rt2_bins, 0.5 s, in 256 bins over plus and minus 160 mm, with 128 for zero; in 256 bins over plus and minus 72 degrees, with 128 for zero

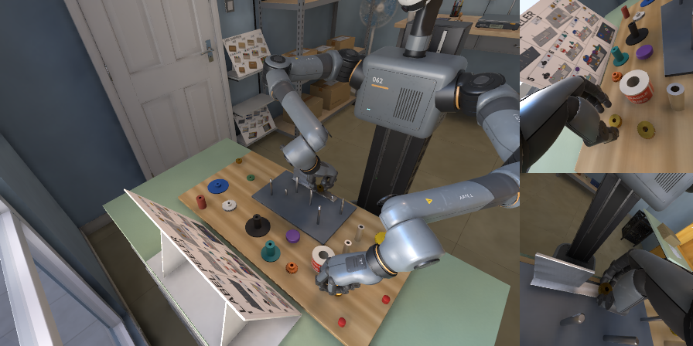R 452 -57 45, 0 -1 -100, -94 34 -1, 18, tips 16 30 123, 25 65 124, 6 65 124, -13 40 59. L 710 179 55, 0 -1 -100, -61 79 0, 38, tips 17 -20 124, 26 -74 125, 6 -75 125, -13 -40 67. Base. Camera 1032 288 662, -52 -57 -64, -70 71 -6

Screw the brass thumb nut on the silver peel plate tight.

0 128 128 128 128 128 67 241 125 111 134 129 137 130 128 138 131 128 128 129 128 128 128 128 128 128 154 128 128 128 128 128 128 128 128 128 128 128 128 128 128 128
